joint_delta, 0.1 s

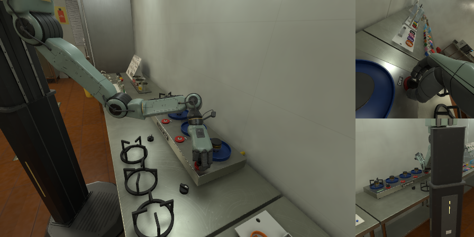R joints 0 38 66 -36 -91 67, 755 -109 103, -1 -1 -100, 31 -95 1, 42, tips 20 26 148, 32 87 150, 9 87 150, -13 51 69. Torso joints 720. Base. Camera 689 -643 603, -8 87 -48, 99 11 4

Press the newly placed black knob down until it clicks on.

R500500502500499499502t499499500i500502500m500501500r500498508 B500500500
